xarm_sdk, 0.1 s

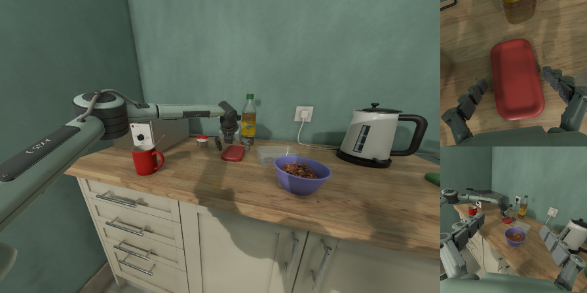R 362 -223 1235, 76 65 -7, 64 -76 -6, 116. L 804 162 930, 57 0 -82, 0 -100 0, 116. Head 17 20. Camera 157 28 1187, 90 28 -34, 30 -95 0
right.set_servo_cartesian([362.0, -222.7, 1235.0, -141.7, -84.9, 1.9])
right.set_gripper_position(850)
left.set_servo_cartesian([803.8, 162.2, 930.2, -179.8, -35.1, 0.1])
left.set_gripper_position(849)
head.move(17.3, 19.8)

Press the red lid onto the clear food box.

right.set_servo_cartesian([362.0, -222.7, 1234.8, -141.6, -84.9, 1.8])
left.set_servo_cartesian([806.0, 161.8, 926.2, -179.8, -35.2, 0.1])
left.set_gripper_position(850)
